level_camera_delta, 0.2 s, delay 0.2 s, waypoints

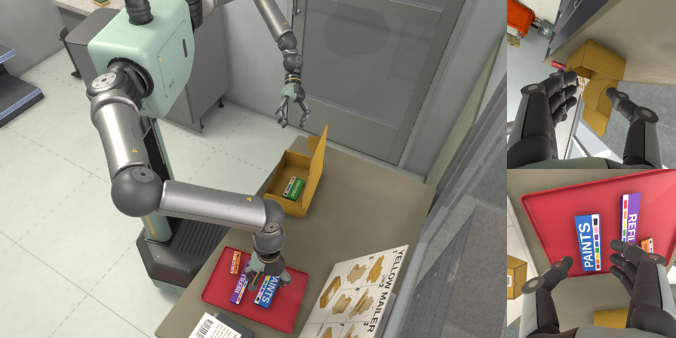R 16 1022 450, 0 100 0, -90 0 43, 56, tips 0 -38 145, 23 36 147, 0 36 147, -23 36 147. L 122 964 1026, -3 52 -85, 98 17 7, 45, tips 0 32 145, 23 -30 146, 0 -30 146, -23 -30 147. Base. Camera 1934, -2 77 64, 100 3 0

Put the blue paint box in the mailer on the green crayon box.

R502530501500500500501t500500500i500500500m500500500r500500500 L500500501499499500499t500499500i500500500m500501500r500499500 B500500500
